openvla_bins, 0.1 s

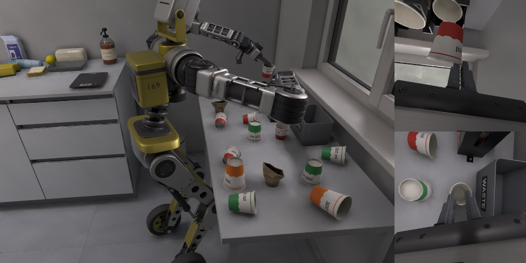R 344 -80 1195, 17 48 86, 89 -45 7, 20. L 364 -356 1492, 80 47 37, -4 -58 81, 4. Base. Camera 1431, -4 -86 -51

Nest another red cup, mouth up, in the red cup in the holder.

127 134 129 131 127 140 46 129 134 130 124 131 125 0 128 128 128
